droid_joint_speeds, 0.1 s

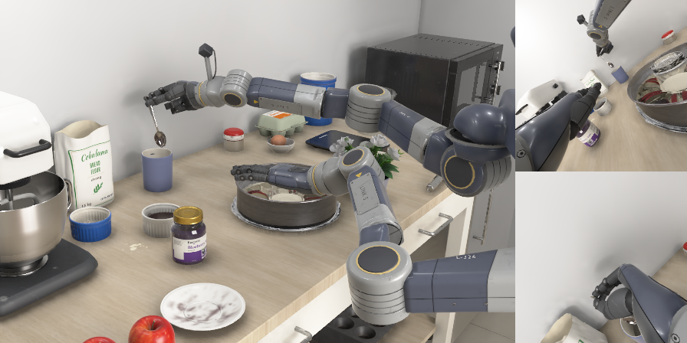R joints 58 98 -92 37 -120 27 -62, 712 -672 236, 94 3 -33, 1 -100 -5, 0, tips 15 39 124, 24 50 126, 7 52 125, -10 43 56, -22 42 51. L joints -24 81 -77 73 21 -64 62, 457 -324 105, 38 -28 -88, -66 59 -47, 28, tips 55 -104 74, 27 -141 101, 4 -153 102, -17 -144 97, -40 -123 85. Torso joints 510. Camera 640 869 660, -12 -92 -37, -99 12 2

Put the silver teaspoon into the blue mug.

[-0.17, -0.03, -0.07, -0.22, -0.12, -0.05, 0.04, 1.00, 0.000, 0.000, 0.000, 0.000, 0.000, 0.000, 0.000, 0.000, 0.000, 0.000, 0.000, 0.000, 0.000, 0.000, 0.000, 0.00, 0.00, 0.00, 0.00, 0.00, 0.00, 0.00, 0.71, 0.000, 0.000, 0.000, 0.000, 0.000, 0.000, 0.000, 0.000, 0.000, 0.000, 0.000, 0.000, 0.000, 0.000, 0.000, 0.000]
